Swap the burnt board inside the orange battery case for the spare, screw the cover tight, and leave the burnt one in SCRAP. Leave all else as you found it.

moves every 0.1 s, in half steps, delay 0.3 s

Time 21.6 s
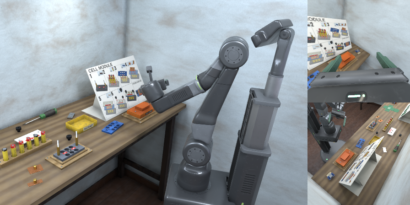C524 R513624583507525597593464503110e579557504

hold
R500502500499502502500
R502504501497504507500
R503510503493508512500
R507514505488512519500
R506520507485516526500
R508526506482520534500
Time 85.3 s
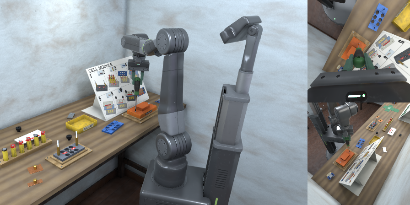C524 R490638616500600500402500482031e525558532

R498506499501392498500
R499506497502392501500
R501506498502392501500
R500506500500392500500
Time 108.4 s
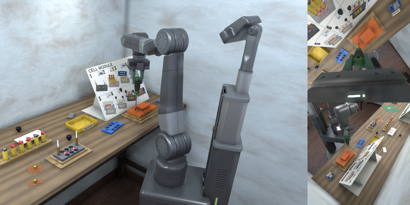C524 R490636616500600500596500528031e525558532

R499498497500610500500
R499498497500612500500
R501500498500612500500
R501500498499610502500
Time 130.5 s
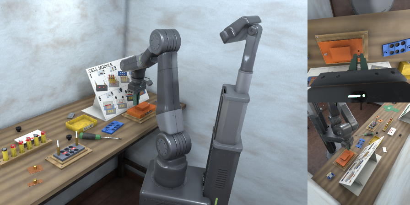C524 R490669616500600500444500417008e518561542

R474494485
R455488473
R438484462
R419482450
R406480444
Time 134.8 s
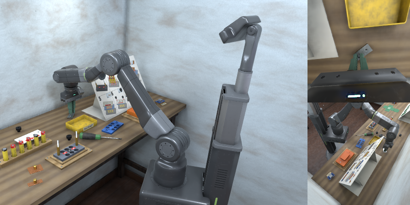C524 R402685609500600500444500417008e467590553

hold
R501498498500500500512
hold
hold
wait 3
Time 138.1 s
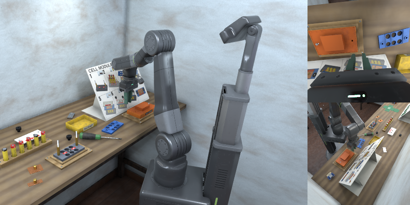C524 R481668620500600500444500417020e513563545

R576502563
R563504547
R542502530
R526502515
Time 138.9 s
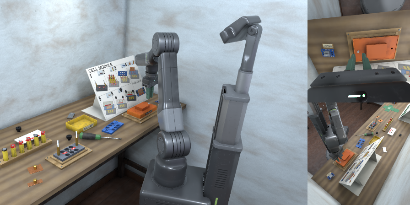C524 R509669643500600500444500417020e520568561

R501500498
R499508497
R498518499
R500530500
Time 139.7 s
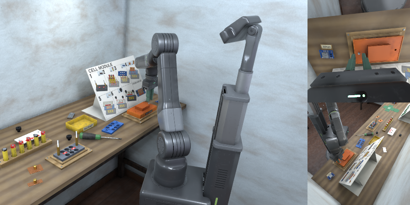C524 R509674643500600500444500417020e519569563

R501506498
R501502498
hold
R499498497500500500480
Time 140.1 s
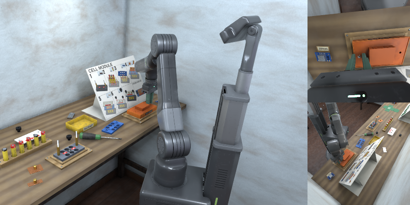C524 R509678643500600500444500417020e519570565

hold
hold
hold
hold
hold
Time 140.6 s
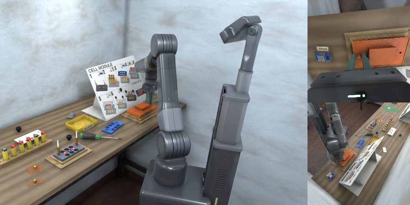C524 R509679643500600500444500417016e519570565

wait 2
R501494498
R501486498
R501470498
R501456498
R501456498
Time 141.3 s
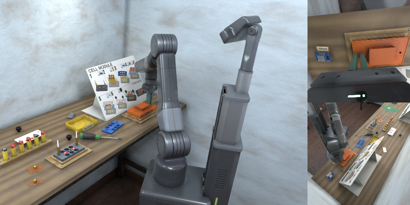C524 R509678643500600500444500417008e519570565

R500466500
R500482500
hold
hold
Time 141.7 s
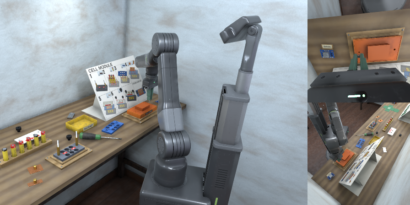C524 R509670643500600500444500417008e520568562

hold
hold
hold
R499500497
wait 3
R491498490
R479498478
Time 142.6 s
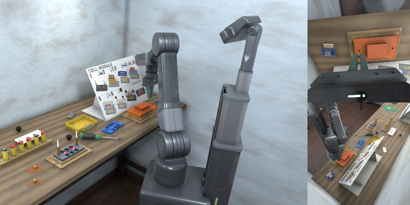C524 R509669643500600500444500417008e520568561

R462498461
R447500444
R433500431
R423500423
R419502417
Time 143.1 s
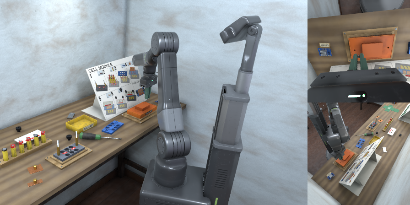C524 R504668639500600500444500417008e519567558

R418502415
R419500417
R419500417
R419500417
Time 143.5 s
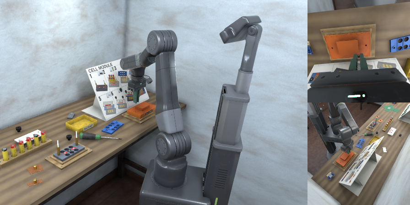C524 R488669623501600500444501417008e515563547

R419500417
R415500422
R410500429
R405500442
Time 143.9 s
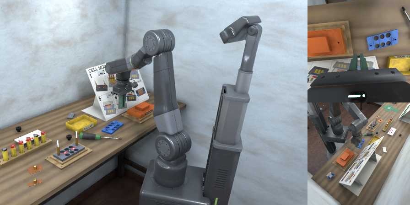C524 R470669605501600501444501417008e512561538

R401500453
R395502466
R394502480
R396500501
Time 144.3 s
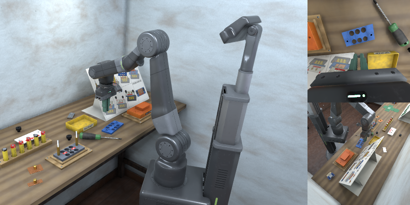C524 R450669589501600501444501417008e505562534

R401500520
R408500545
R415500560
R427500563
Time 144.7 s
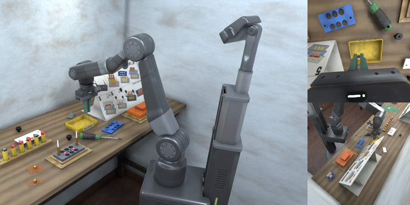C524 R426670585501600500444501417008e491568535

R439500553
R459500537
R476498522
R489498511
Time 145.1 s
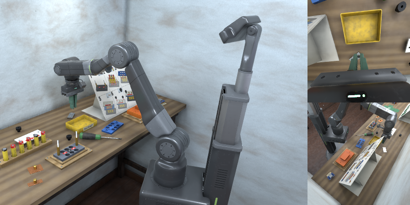C524 R407670597501600500444500417008e476580544

hold
hold
hold
hold
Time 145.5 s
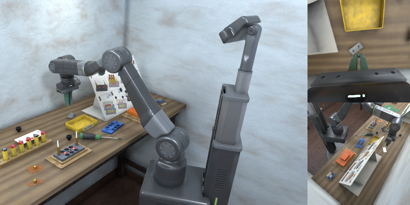C524 R400671603501600500444500417008e470586548

hold
R503496499
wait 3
R507508494
R510522491
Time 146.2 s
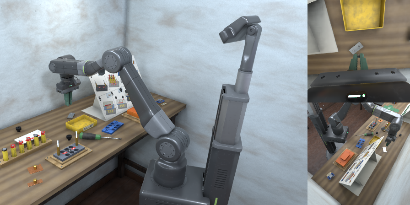C524 R400670603500600500444500417008e470586548

R513536490
R513548490
R507546492
R503538497
R503526499
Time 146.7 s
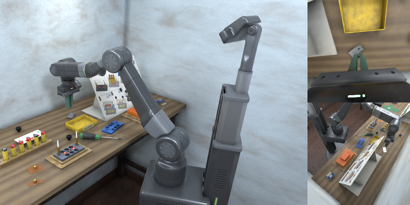C524 R401674602500600500444500417008e470585548

R503516499
R501508498
R501506498
hold
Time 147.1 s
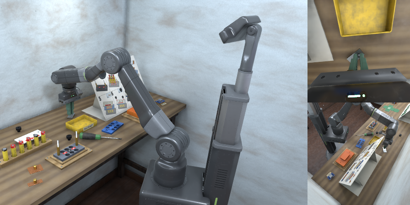C524 R402684601500600500444500417008e469587549

hold
hold
R501498498499500502512
hold
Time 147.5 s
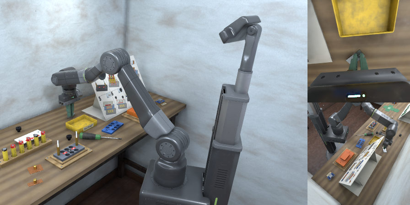C524 R402686601500600500444500417008e468588549

hold
hold
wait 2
R503498499
hold
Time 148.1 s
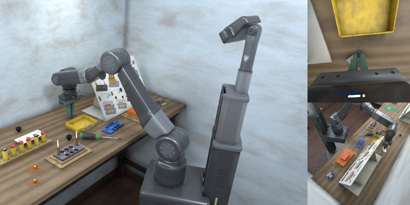C524 R402686601500600500444500417008e468588549

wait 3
R501488498
R503474497
R504456495
R505442493
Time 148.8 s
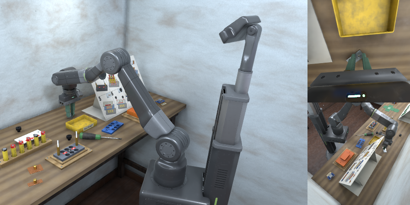C524 R402686601500600500444500417020e468588549

R514434486502500501500
R527436476504500502540
R545448460503500503540
R561462445504500506540
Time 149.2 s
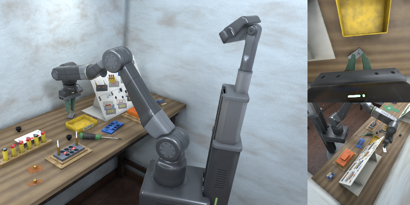C524 R403677601499600500444499417020e471584547

R576476440505500509540
R588486443505500509540
R598490460505500509530
R605488480507500509500
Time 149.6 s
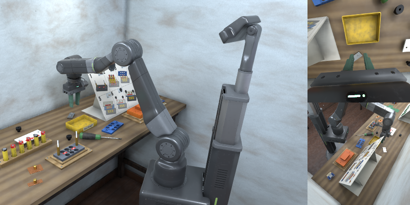C524 R410667594497600502444500417030e483573539

R610488500507500509500
R612488516505500509500
R608490531505500509500
R601490544507500509500
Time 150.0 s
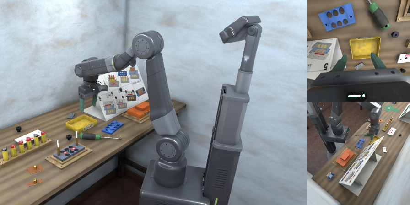C524 R433663584489599507444500417085e504562529

R593490558508500507500
R587488572508500507500
R583490582505500509500
R581490587505500509500
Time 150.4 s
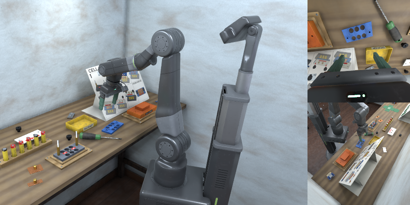C524 R457661590481597512444499417090e522557524

R578490588508502507500
R576490588508502507500
R573498580506500507500
R567506569506500507500
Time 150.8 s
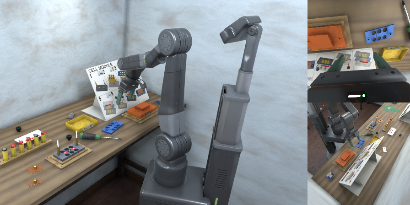C524 R476659607474595516444499417090e527557526

R555516551505500504500
R541522532504500502500
R525522517
R513518505
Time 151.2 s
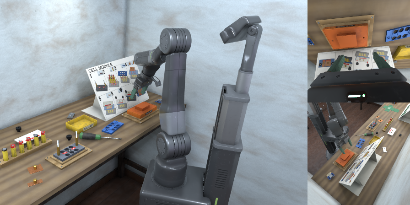C524 R493659625468593520444499417090e528558534

R504510500
hold
hold
hold
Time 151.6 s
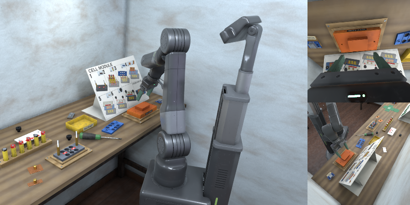C524 R499664630468592522444500417090e528559539

hold
R498500499
R496500498
hold
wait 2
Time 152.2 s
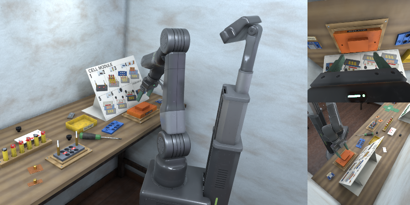C524 R499664630468592522444500417090e528559540

R501510498
R501522498
R501538498
R499548497
R499546497
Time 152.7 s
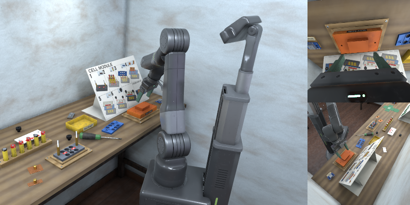C524 R499666630468592522444500417090e527559540

R501534498
R502522496
R501510498
hold
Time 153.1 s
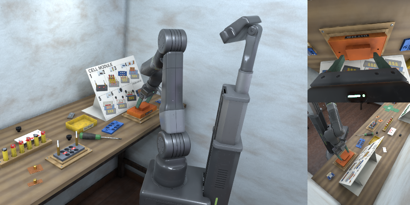C524 R499676630468592522444500417090e526561546

hold
R499500497500500500478
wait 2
R500498500
hold
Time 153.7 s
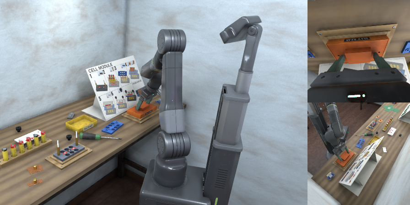C524 R499678630468592522444500417090e525562548

hold
hold
hold
R501494498500500500496
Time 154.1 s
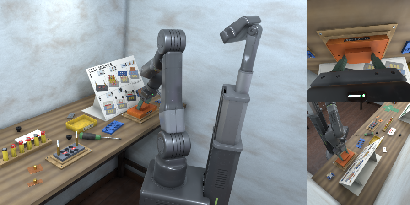C524 R499678630468592522444500417072e525562548

R501486498
R499470497
R499458497
R501458498
R501468498
R501482498
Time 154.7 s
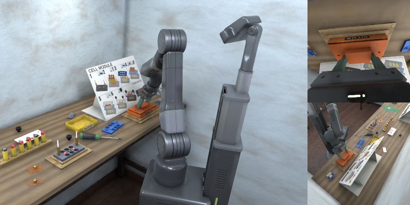C524 R499675630468592522444500417072e526561546

hold
R499498497
hold
hold
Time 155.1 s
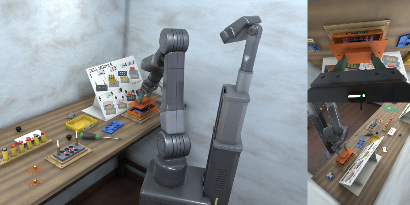C524 R499668630468592522444500417072e527560542

R497500486
R494500472
R490496451
R486496429
R480498407
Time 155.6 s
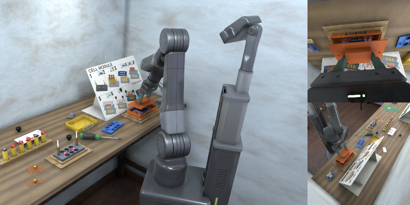C524 R499668628468592522444500417072e527560541

R478498396
R476496389
R476498389
R478502396
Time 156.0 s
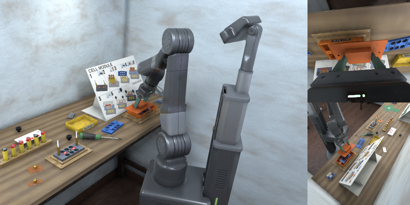C524 R495668611468592522444500417072e530557529

R480508405
R484518422
R487530443
R491546468
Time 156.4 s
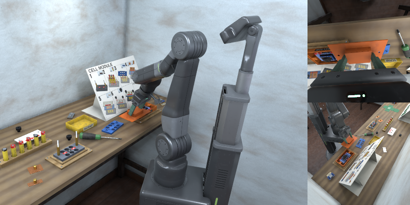C524 R490668588468592522444500417072e539556511

R496554488
R500552496
R499546497
R500534500
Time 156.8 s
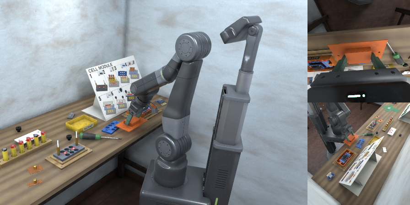C524 R488676577468592522444500417072e542556508

R500522500
R500512500
R500506500
hold
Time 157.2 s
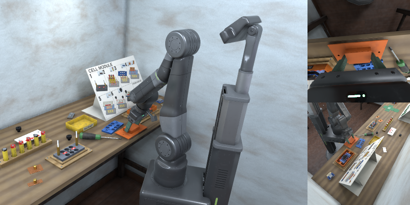C524 R487685577468592522444500417072e533556517

hold
hold
R499500497502500501518
hold
R500500500500500500500
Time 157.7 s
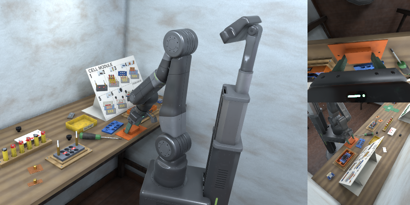C524 R487687577468592522444500417072e531556518

hold
hold
hold
hold
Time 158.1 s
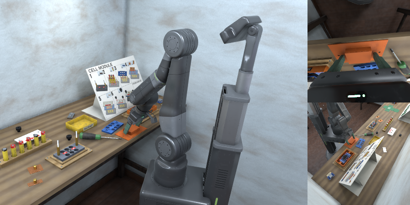C524 R487687577468592522444500417090e532556518

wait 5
R502490501
R501478503
R501460503
R502444505
R503434514
R505432526500500500460
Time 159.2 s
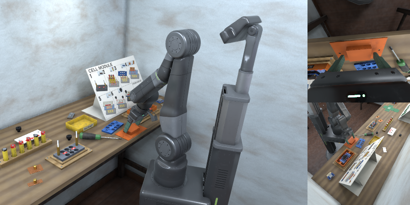C524 R487683577468592522444500417090e534556516

R509440547500500500460
R513452568502500501460
R517466589
R520476605501500503500
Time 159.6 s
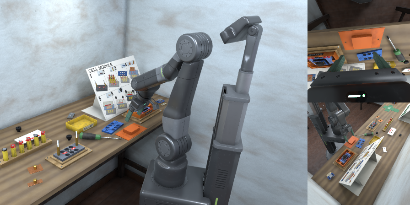C524 R489669582467592522444500417090e543556507

R521480612501500503467
R524482611
R523492602502502501500
R519502590504502502500
